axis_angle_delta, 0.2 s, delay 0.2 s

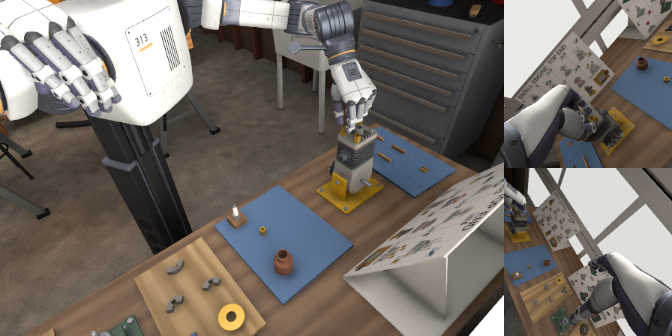R 292 -344 495, 0 0 -100, 100 0 0, 96, tips 15 -12 123, 21 106 124, 4 106 125, -13 107 122, -28 104 102. L 557 61 223, -1 1 -100, -69 72 1, 9, tips 15 -30 125, 16 -64 126, 7 -43 69, -10 -40 62, -22 -40 55. Base. Camera 659 -577 668, -37 65 -67, 91 41 -10

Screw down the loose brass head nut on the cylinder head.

left position: 0.0 0.0 -0.3; rotation: 0.00 -0.02 1.00 40.5; gripper: 0.9; thumb: 0.0 0.0 0.0; index: 0.0 0.0 0.0; middle: -0.1 0.0 0.3; ring: 0.0 0.0 0.3; little: 0.1 0.0 0.4
base: 0.0 0.0 0.0
